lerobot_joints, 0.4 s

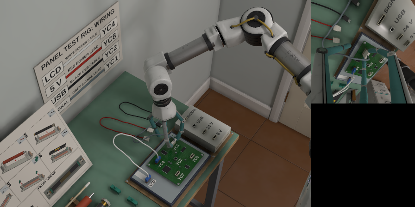R joints 101 34 -120 82 -70 75 49, 530 -139 58, -18 0 -98, -98 13 17, 51, tips 0 -51 199, 17 15 201, -16 14 201. Torso joints 385. Base. Camera 142 731 1437, 29 -56 -78, -89 -46 0
{"j1.pos": 101.5, "j2.pos": 33.7, "j3.pos": -119.9, "j4.pos": 82.1, "j5.pos": -70.3, "j6.pos": 75.0, "j7.pos": 48.8, "grip.pos": 29, "thumb_x.pos": 0.0, "thumb_y.pos": -51.3, "thumb_z.pos": 199.4, "index_x.pos": 16.6, "index_y.pos": 15.4, "index_z.pos": 200.9, "middle_x.pos": -16.2, "middle_y.pos": 14.1, "middle_z.pos": 200.7, "t1.pos": 385.0, "forward.pos": 0.0, "left.pos": 0.0, "turn_left.pos": 0.0}

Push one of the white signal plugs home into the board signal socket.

{"j1.pos": 99.1, "j2.pos": 32.0, "j3.pos": -119.3, "j4.pos": 76.2, "j5.pos": -66.3, "j6.pos": 78.8, "j7.pos": 44.1, "grip.pos": 27, "thumb_x.pos": 0.0, "thumb_y.pos": -51.6, "thumb_z.pos": 199.7, "index_x.pos": -16.3, "index_y.pos": 11.1, "index_z.pos": 189.9, "middle_x.pos": 17.0, "middle_y.pos": 11.4, "middle_z.pos": 189.7, "t1.pos": 384.9, "forward.pos": 0.0, "left.pos": 0.0, "turn_left.pos": 0.0}
